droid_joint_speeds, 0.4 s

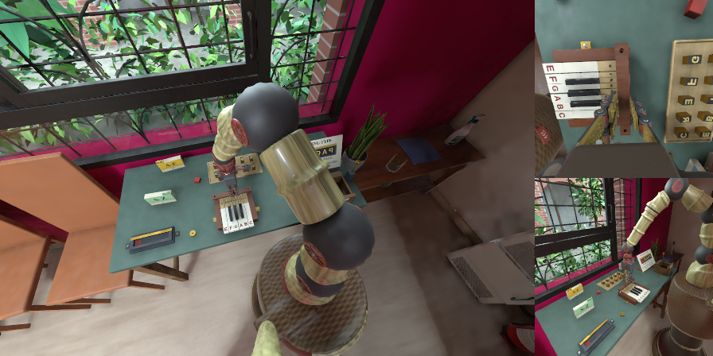R joints -9 8 41 98 0 32 -67, 515 80 88, 0 0 -100, 97 -24 0, 23. Torso joints 247. Base. Camera 39 159 905, 47 -26 -84, -48 -88 0

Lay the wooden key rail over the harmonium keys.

[0.00, 0.03, 0.02, -0.01, 0.00, -0.04, 0.00, 0.90, 0.000, 0.000, 0.000, 0.000]
